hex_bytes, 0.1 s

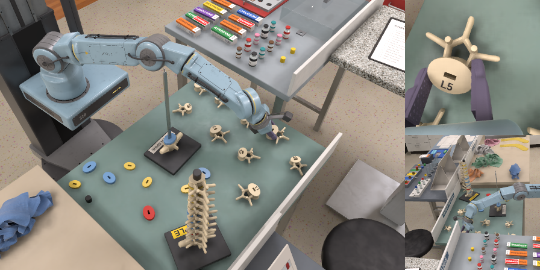R 265 942 754, 59 81 0, 0 0 -100, 46. Base. Camera 967, 2 78 62, 100 -2 0

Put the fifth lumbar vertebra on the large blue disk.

8218027B08008008007D9800800800
